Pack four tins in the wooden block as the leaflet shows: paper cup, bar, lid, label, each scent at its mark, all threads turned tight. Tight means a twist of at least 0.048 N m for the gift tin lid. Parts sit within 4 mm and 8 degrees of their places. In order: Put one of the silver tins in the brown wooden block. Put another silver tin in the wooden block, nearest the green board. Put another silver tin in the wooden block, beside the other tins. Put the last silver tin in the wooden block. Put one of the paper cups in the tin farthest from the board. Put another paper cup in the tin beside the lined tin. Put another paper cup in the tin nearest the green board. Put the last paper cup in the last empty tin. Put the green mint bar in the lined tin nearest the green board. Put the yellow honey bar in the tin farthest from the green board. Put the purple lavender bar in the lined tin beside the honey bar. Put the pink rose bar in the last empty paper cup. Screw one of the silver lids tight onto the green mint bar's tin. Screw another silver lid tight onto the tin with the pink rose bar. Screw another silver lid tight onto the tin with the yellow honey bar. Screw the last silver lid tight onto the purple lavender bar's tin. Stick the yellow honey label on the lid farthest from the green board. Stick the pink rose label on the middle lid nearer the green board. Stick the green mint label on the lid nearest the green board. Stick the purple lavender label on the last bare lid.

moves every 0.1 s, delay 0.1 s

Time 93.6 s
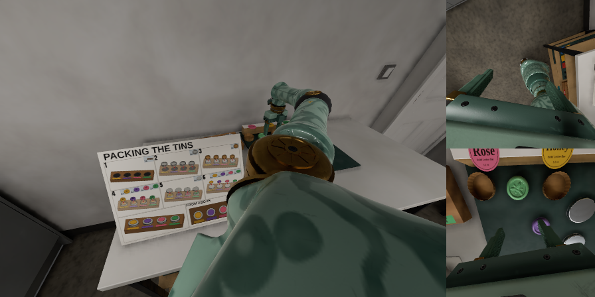C539 R563615424500600499591501542070e561547353 L399557184501600501534499594110e434505121 E430539

B497498502
B491496505
B484492509
B477489513
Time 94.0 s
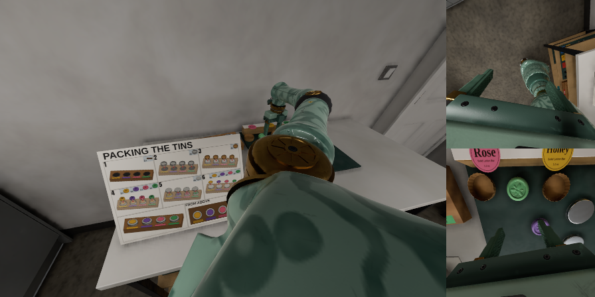C539 R563615424500600499591500542070e561547353 L399558184501600501534499594110e434505121 E430539

B471486516
B466483519
B462481522
B458479524
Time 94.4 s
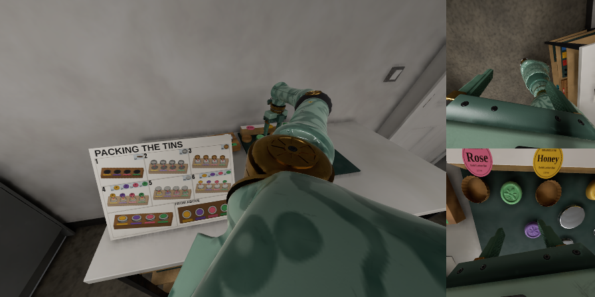C539 R563615424500600499591500542070e560547353 L399557184501600501534499594110e432505121 E430539

B456478525
B454476526
B453476527
B453476527
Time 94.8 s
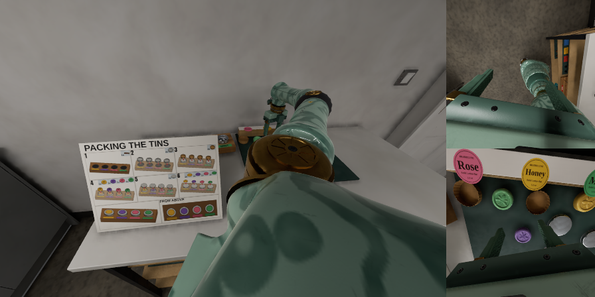C539 R563615424500600499591500542070e560547353 L399557184501600501534499594110e431505121 E430539

B455477525
B457479524
B462481522
B466483520
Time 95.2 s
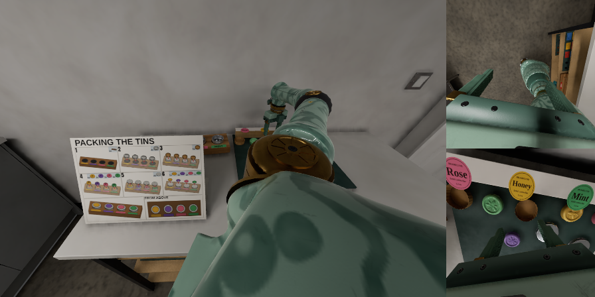C539 R563615424500600499591501542070e559547353 L399557184500600501534499594110e431505121 E430539

B471485516
B476488513
B483492509
B490496506
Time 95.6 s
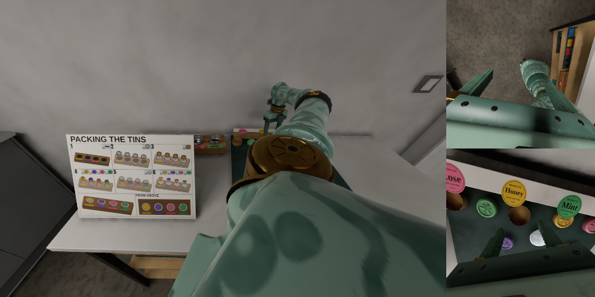C539 R563615424500600499591501542070e560547353 L399557184500600501534499594110e432505121 E430539

hold
hold
hold
hold
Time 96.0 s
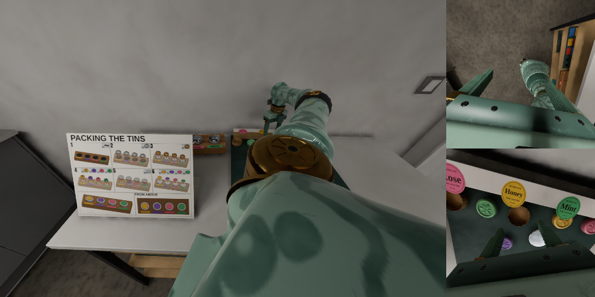C539 R563615424500600499591500542070e561547353 L399557184501600501534499594110e435505121 E430539

hold
hold
hold
hold
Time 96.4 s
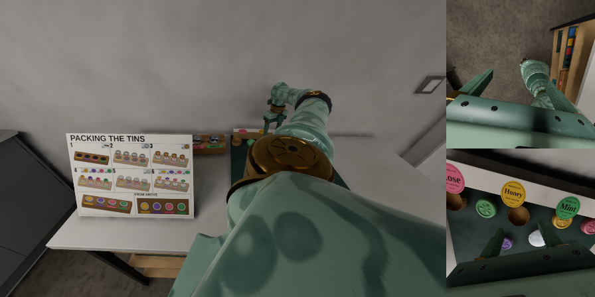C539 R563615424500600499591500542070e561547353 L399557184501600501534499594110e434505121 E430539

hold
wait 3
R499515500
R497531500
R496536501
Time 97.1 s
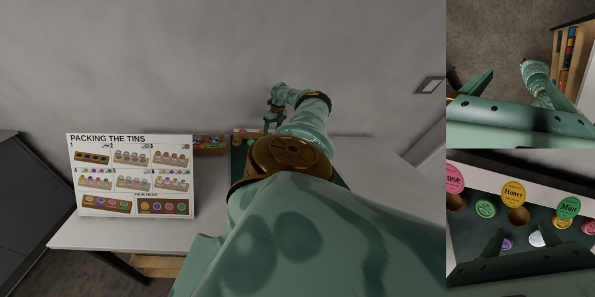C539 R563617424500600499591501542070e560547354 L399557184501600501534499594110e434505121 E430539

R498530501
R500519501
R501509501
R500503500
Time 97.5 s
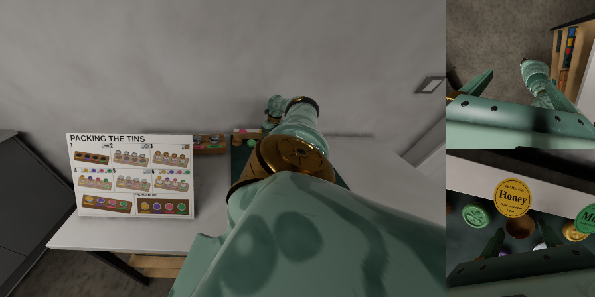C539 R562630424500600499591501542070e555552356 L399557184501600501534499594110e434505121 E430539

R500501500
hold
R500500500500500500497
R500500499500500500496
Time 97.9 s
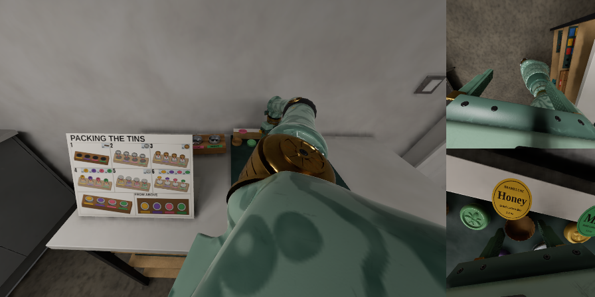C539 R562631424500600499591501542070e555553357 L399557184501600501534499594110e434505121 E430539

hold
R501499500500500500497
hold
R500499500500500500497
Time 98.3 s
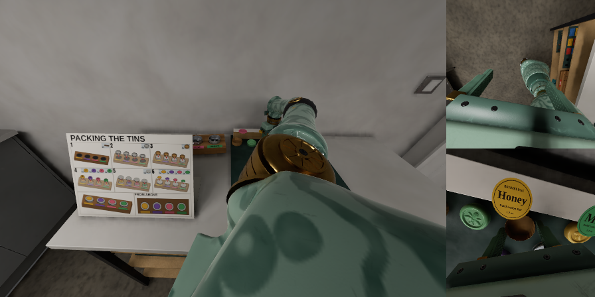C539 R562631424500600499591501542063e555553356 L399557184501600501534499594110e434505121 E430539

hold
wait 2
R500500500
R500500500500500500497
R500500500500500500509
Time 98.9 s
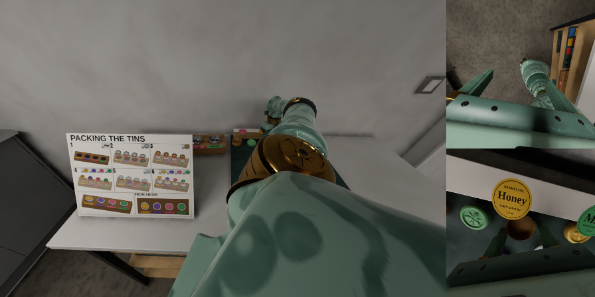C539 R562631424500600499591501542059e555553357 L399557184501600501534499594110e434505121 E430539

R500498499500500500497
R500491498500500500496
R500482498500500500509
R501482497500500500497
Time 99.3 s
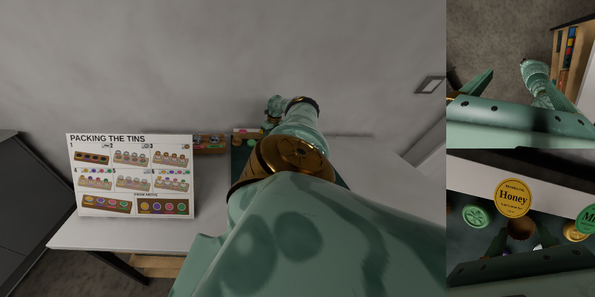C539 R562628424500600499591501542057e556552356 L399557184501600501534499594110e434505121 E430539

R500486496
R500493497500500500497
hold
R500500500500500500497
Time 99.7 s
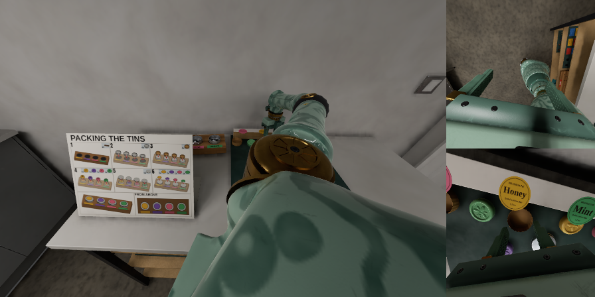C539 R562623423500600499591500542051e560549354 L399557184501600501534499594110e434505121 E430539

hold
R500500500500500500497
hold
R500500500500500500524
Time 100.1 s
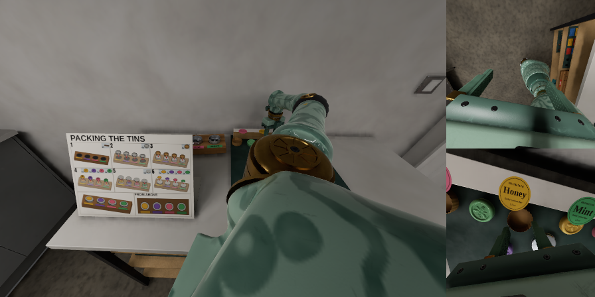C539 R562624423500600499591500542045e560549354 L399557184501600501534499594110e434505121 E430539

hold
hold
hold
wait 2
R500486499
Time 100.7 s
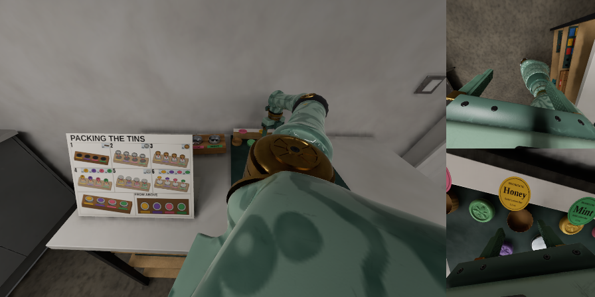C539 R562624423500600499591500542069e560549354 L399557184501600501534499594110e434505121 E430539

R500476500
R500487501
R498507503
R498512503
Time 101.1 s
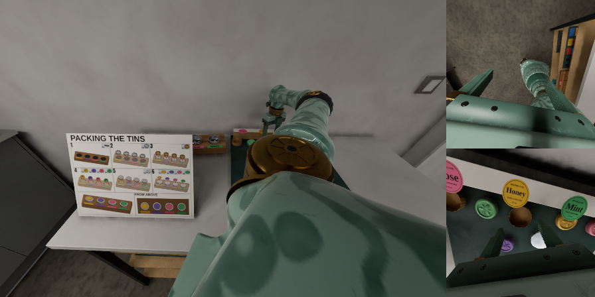C539 R562618423500600500591500542069e561547353 L399557184501600501534499594110e434505121 E430539

R499505502501500500500
hold
hold
hold
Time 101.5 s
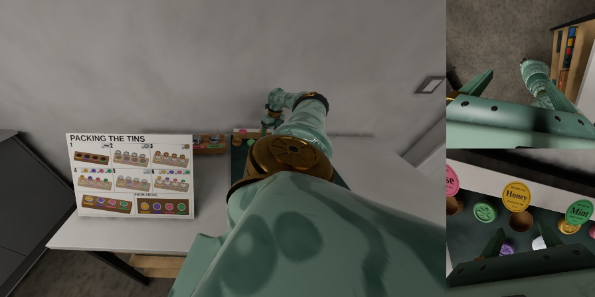C539 R561621424500600500591500542069e560548354 L399557184501600501534499594110e434505121 E430539

hold
R502510500
R503519499
R502521499
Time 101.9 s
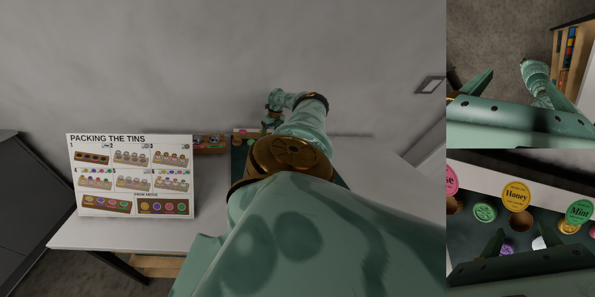C539 R562622424500600500591500542069e560548354 L399557184501600501534499594110e434505121 E430539

R500516500
R500511500
R500506500
R500503500
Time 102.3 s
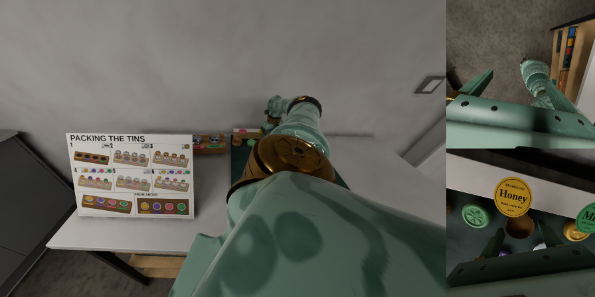C539 R562630424500600500591500542069e557551355 L399557184501600501534499594110e434505121 E430539

hold
hold
R500499500500500500497
hold
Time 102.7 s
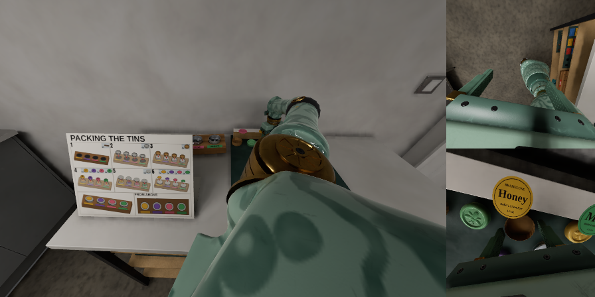C539 R562631424500600500591500542069e556552356 L399557184501600501534499594110e434505121 E430539

R501500500500500500497
hold
R500500500500500500497
hold
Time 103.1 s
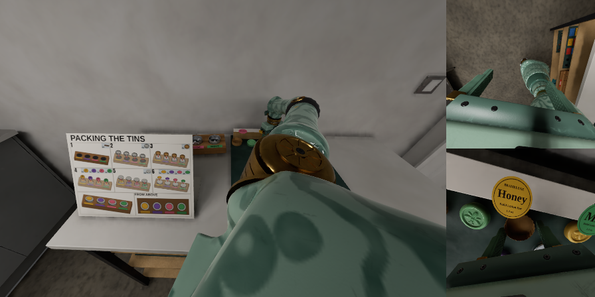C539 R562631424500600500591500542063e556552356 L399557184501600501534499594110e434505121 E430539

R500499500500500500497
hold
hold
R500500499500500500496
R500500499500500500509
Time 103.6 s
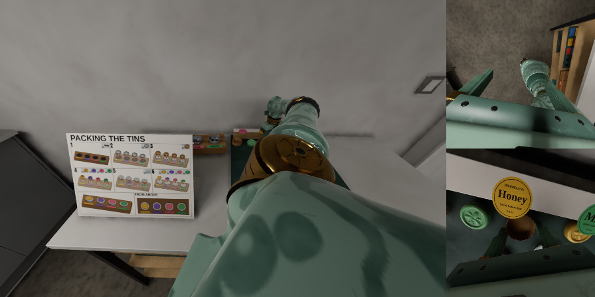C539 R562631424500600500591500542058e556552356 L399557184501600501534499594110e434505121 E430539

R500500500500500500497
R500500500500500500496
R500499500500500500509
hold
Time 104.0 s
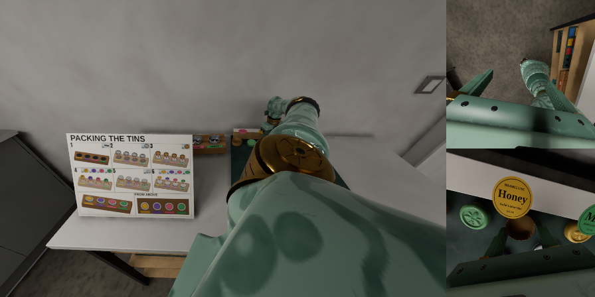C539 R562631424500600500591500542058e556552356 L399557184501600501534499594110e434505121 E430539

hold
hold
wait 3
R500485499
R498470499
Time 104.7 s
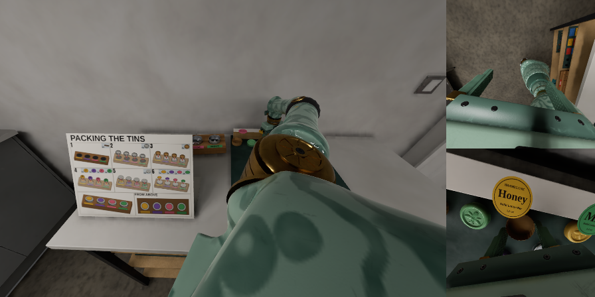C539 R562630424500600500591500542057e556551356 L399557184501600501534499594110e434505121 E430539

R489458500
R476458501
R458470502
R443485503499500500500
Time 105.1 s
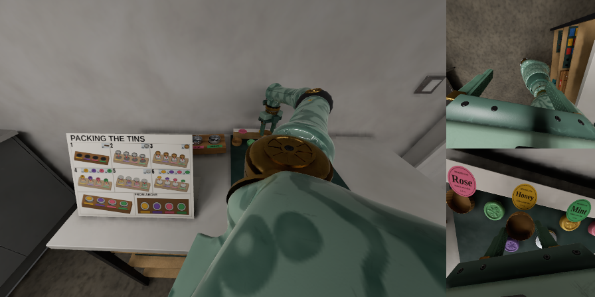C539 R553613424500600501591499542057e561544354 L399557184501600501534499594110e434505121 E430539

R435495504
R434498505
R435499504
R435500504
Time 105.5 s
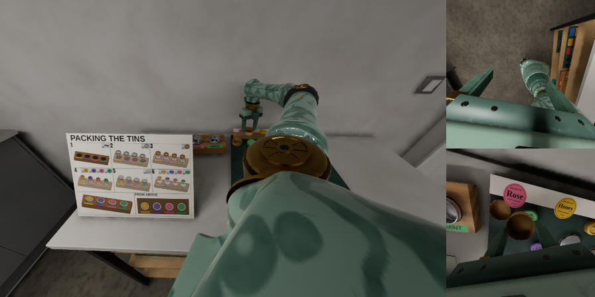C539 R526612426500600500591500542057e550544359 L399557184501600501534499594110e434505121 E430539

R435500504
R434500504
R435500504
R438500504
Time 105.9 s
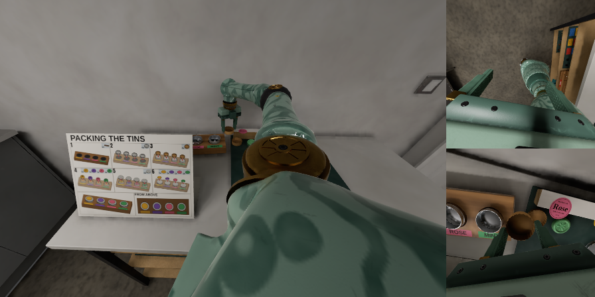C539 R502612428500600500591500542057e537546364 L399557184501600501534499594110e434505121 E430539

R449500503e454502505
R462500502
R480499501
R494500500
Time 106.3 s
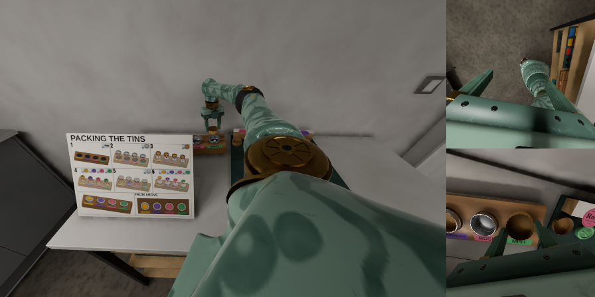C539 R483612429500600500591500542057e518547366 L399558184501600501534499594110e435505121 E430539

hold
hold
hold
R506504490
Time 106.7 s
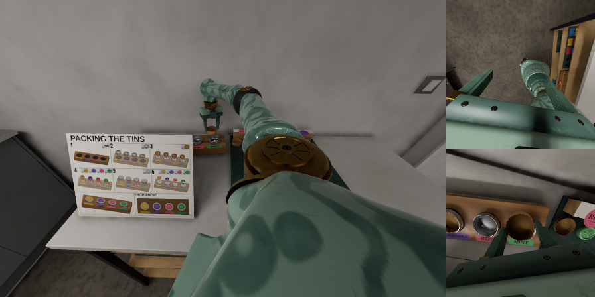C539 R482612429500600500591500542057e516548366 L399557184501600501534499594110e434505121 E430539

R511508481
R513511481
R509512487
R504512494
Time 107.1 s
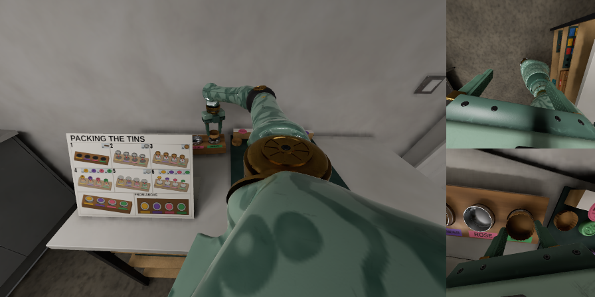C539 R486616423500600501591500542057e526547366 L399557184501600501534499594110e434506121 E430539

R501511498
R500510500
R501509500
R500505500
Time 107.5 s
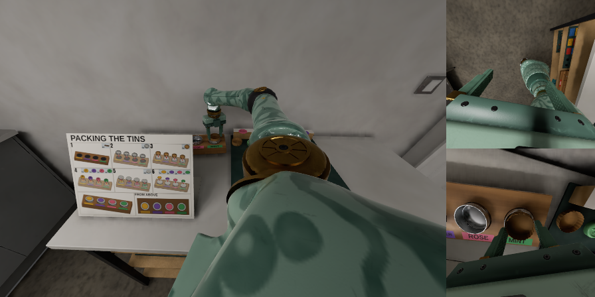C539 R486621422500600500591500542057e528548365 L399558184501600501534499594110e434506121 E430539

hold
R500500500
hold
R501500500500500500510
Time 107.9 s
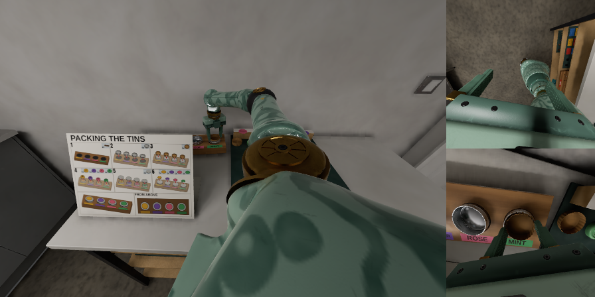C539 R486622422500600500591500542057e527548365 L399558184501600501534499594110e434506121 E430539

hold
hold
hold
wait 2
R506491500500502500500
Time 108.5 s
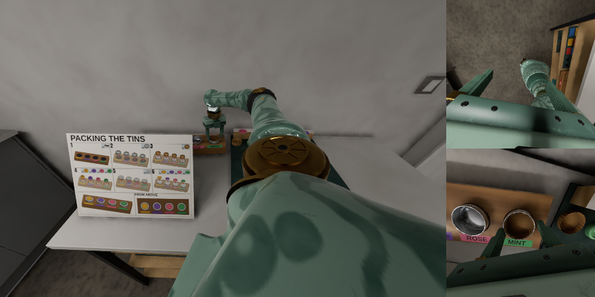C539 R486622422500600500591500542067e527548365 L399558184501600501534499594110e434506121 E430539

R515484502500505500500
R532488504500510500500
R546498506500514500500
R554505507500516500500
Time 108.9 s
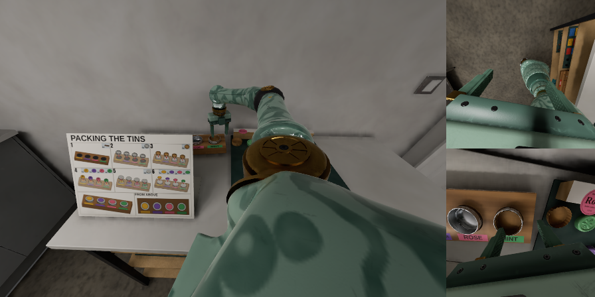C539 R495618423500600500594500533067e533547365 L399558184501600501534499594110e434506121 E430539

R552507508500515500503
R543507506500513500500
R530505504500509500500
R516502502500505500500
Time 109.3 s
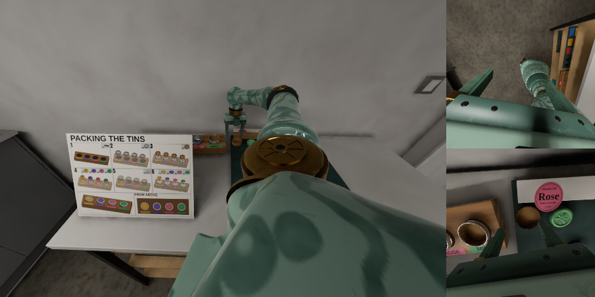C539 R514621426500600500599500513070e542546362 L399557184501600501534499594110e434506121 E430539

hold
R500500500500500500497
R500500500500500500496
hold
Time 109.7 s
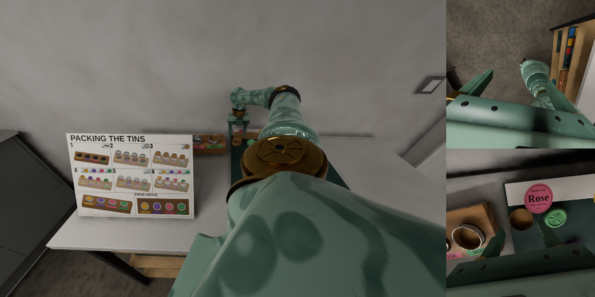C539 R517621426500600500599500511066e543546362 L399558184501600501534499594110e434506121 E430539

R500499500500500500503
hold
hold
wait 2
R501510500
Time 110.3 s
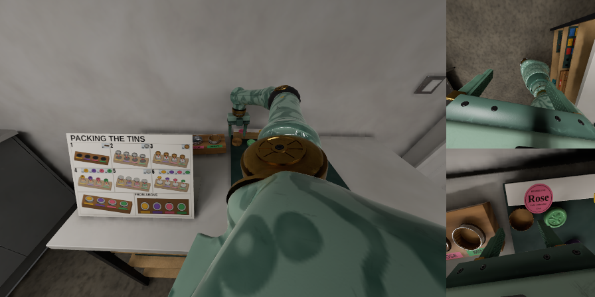C539 R517621426500600500599500510069e543546362 L399558184501600501534499594110e434506121 E430539

R502520500
R502523501
R501518501
R501512500
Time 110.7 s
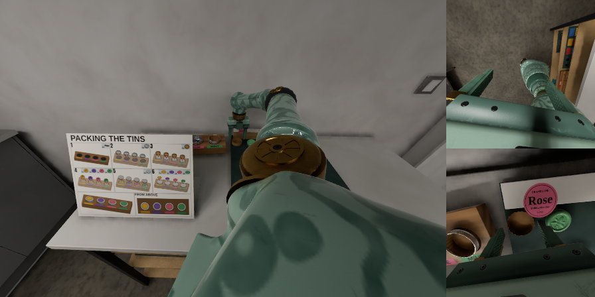C539 R518627427500600500599500510069e540547363 L399557184501600501534499594110e434506121 E430539

R501506499
R500503499
hold
hold
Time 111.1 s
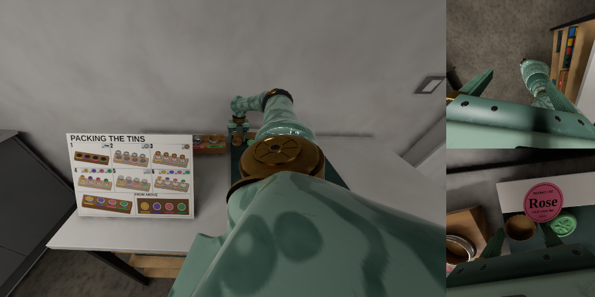C539 R518631427500600500599500510069e539548363 L399557184501600501534499594110e434506121 E430539

R500499500500500500497
hold
R500499500500500500497
hold
